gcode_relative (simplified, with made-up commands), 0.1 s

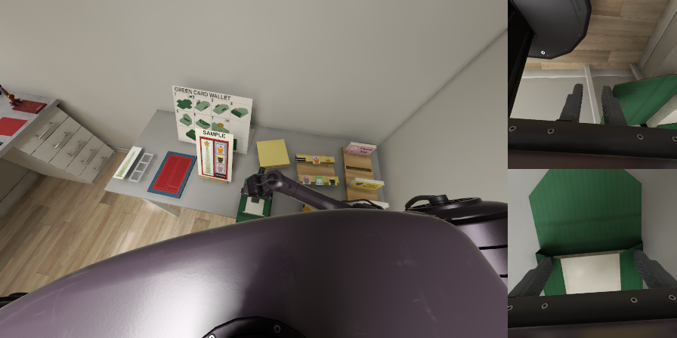R 373 -82 40, 16 -7 -99, -39 -92 0, 109. L 194 40 0, 2 -45 -89, 92 -34 20, 25. Base. Camera 115 -11 821, 46 -10 -88, -20 -98 0

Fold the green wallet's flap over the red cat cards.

T1 G91 G1 X0.0 Y0.0 Z0.0 A0.0 B0.0 C0.0 S109.7
T2 G91 G1 X1.7 Y0.5 Z5.7 A-3.2 B0.7 C-1.4 S25.3
